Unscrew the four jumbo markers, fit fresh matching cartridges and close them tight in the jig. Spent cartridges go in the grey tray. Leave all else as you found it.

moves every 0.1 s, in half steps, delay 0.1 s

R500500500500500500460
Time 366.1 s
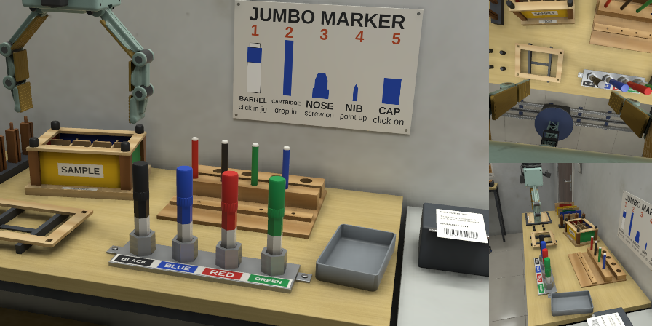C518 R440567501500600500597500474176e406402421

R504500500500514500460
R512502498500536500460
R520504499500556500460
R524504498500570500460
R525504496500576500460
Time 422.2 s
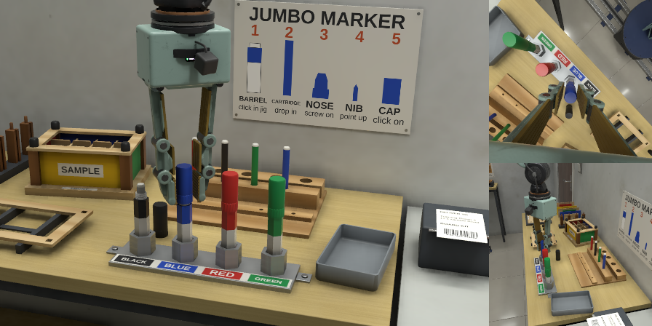C518 R480591493500600500405500470033e434419429

R500500500500580500500
R500500500500580500500
R500500500500568500500
R500500500500536500500
hold
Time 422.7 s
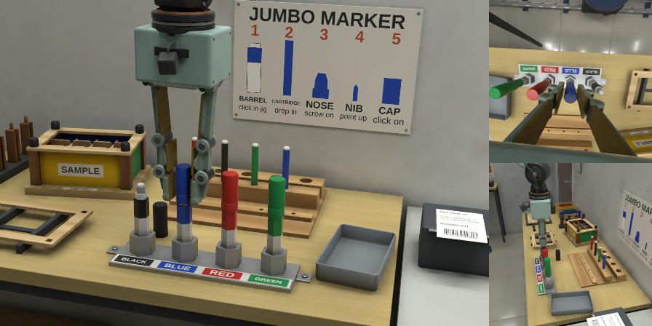C518 R480591493500600500407500537033e435419429

R500500500500500500500
hold
R500500500500500500467
hold
hold
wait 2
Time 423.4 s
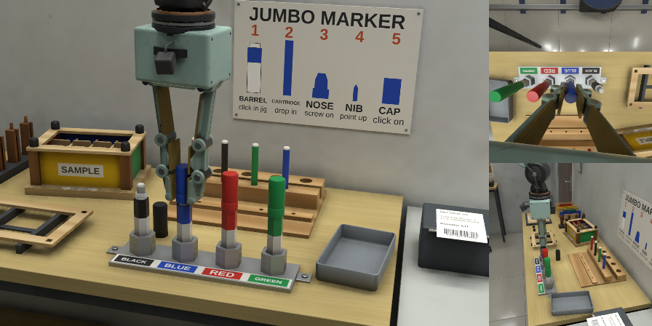C518 R480591493500600500408500539024e435419429

hold
R500500500500486500500
R500500500500456500500
R500500500500430500500
R500500500500420500500
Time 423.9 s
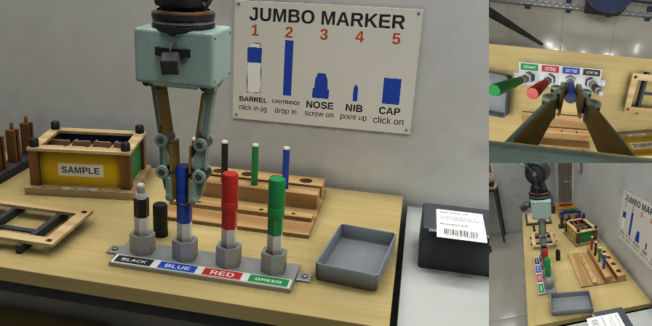C518 R480591493500600500403500524023e435419429

R500500500502420499500
R500500500502420499500
R500500500500420500500
R500500500500420500500
R500500500500420500500
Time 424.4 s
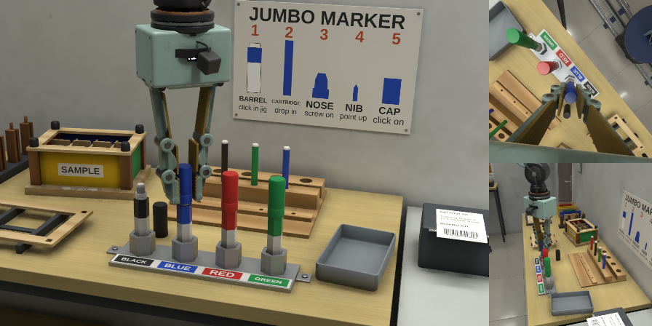C518 R480591493500600500413500450023e434419429

R500500500500418500500
R501500502500418500500
R501500502503420501500
R500500500503420501500
R500500500502420499500
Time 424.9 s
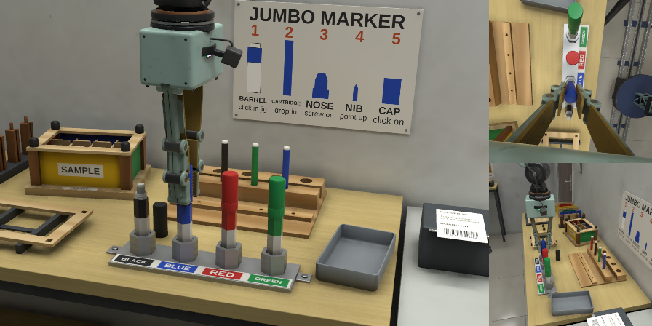C518 R480591493500600499473499404023e434419429

R501500502500420500500
R501500502500420500500
R501500502501420502500
R500500500503420501500
R500500500503418501500
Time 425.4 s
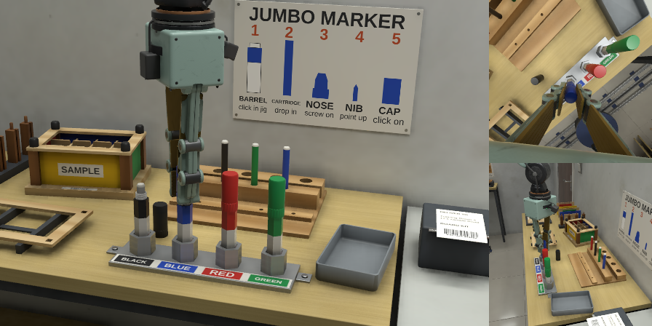C518 R480591493500600499548499412023e435420429

R498500501502418499500
R498500501500420500500
R499500503501420502500
R501500502501420502500
R500500500501420502500
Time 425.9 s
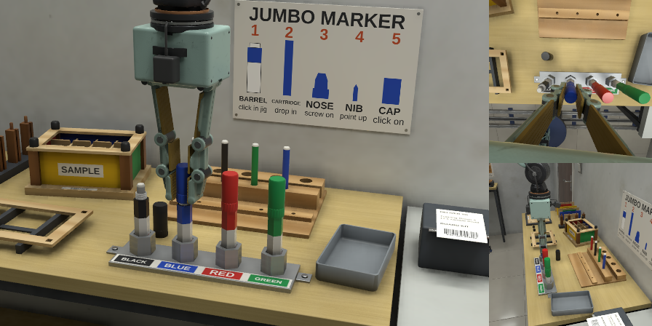C518 R480591493500600499596499471023e434419429

R498500501501420502500
R498500501501420502500
R498500501501418502500
R498500501501418502500
R498500501501420502500
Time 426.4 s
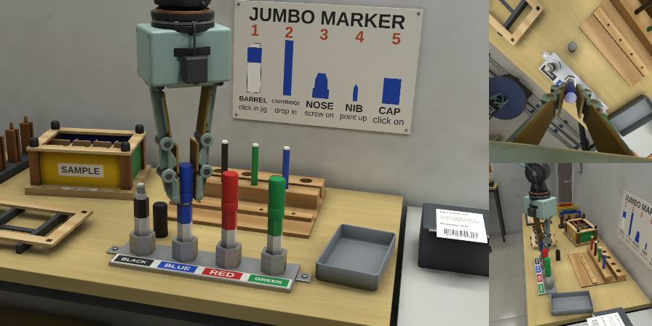C518 R481591493500600499589500546023e434419429

R498500501501420502500
R498500501501420502500
R500500500501420502500
R500500500501420502500
R497500499501420502500
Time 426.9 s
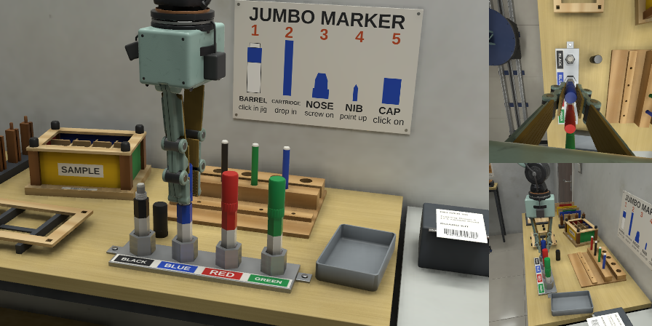C518 R481591493500600500532500595023e434419428

R497500499500420500500
R497500499500418500500
R500500500501420502500
R500500500499420503500
R500500500498438501500
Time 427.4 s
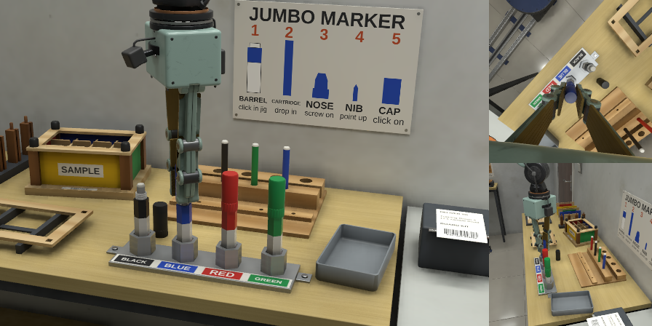C518 R480591493501600500457500590023e434419428

R500500500500470500500
hold
hold
R500500500500500500510
hold
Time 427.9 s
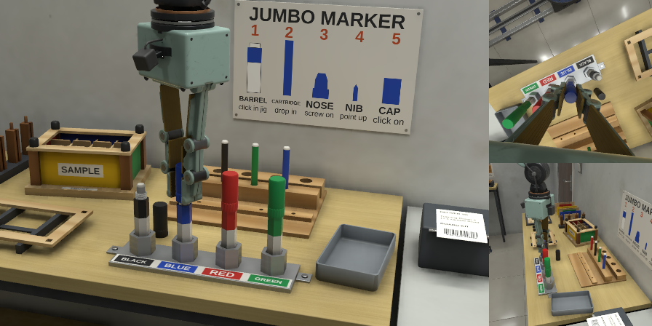C518 R480591493500600500433500574023e434419428

hold
hold
R500500500500506500500
R500500500500534500500
R500500500500564500500
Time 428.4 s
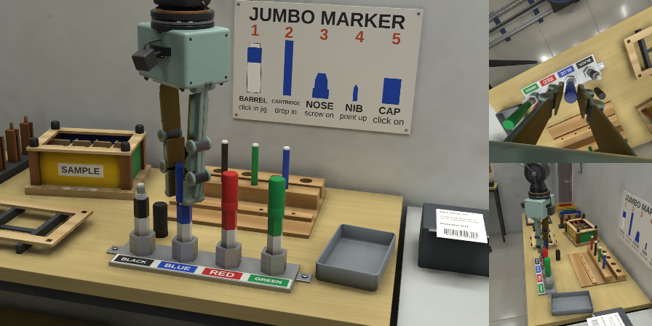C518 R480591493500600500437500577033e434419428

R500500500500578500500
R500500500500580500500
R500500500500580500500
R500500500500580500500
R500500500500580500500
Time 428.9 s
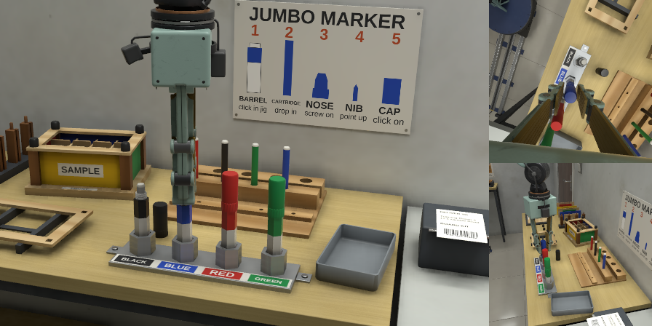C518 R480591493500600500506500600033e434419428

R500500500500580500500
R500500500500580500500
R500500500500580500500
R500500500500580500500
R500500500500580500500
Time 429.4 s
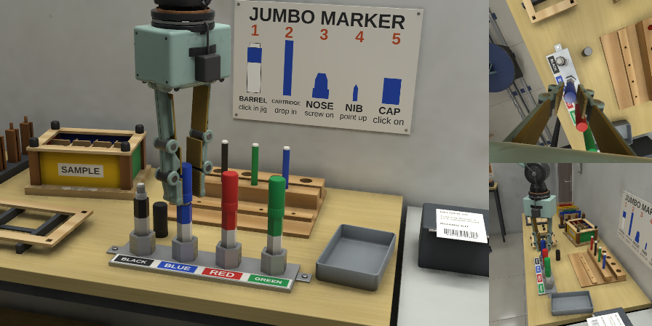C518 R480591493500600500574500568033e434419428

R500500500500564500500
R500500500500532500500
hold
hold
R500500500500500500467
hold
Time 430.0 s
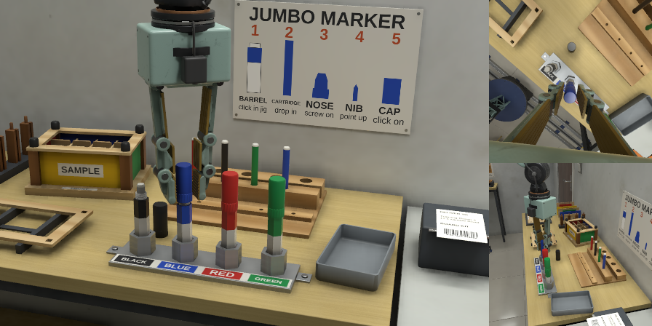C518 R480591493500600500593500536033e434419428

hold
hold
hold
hold
R500500500500496500500
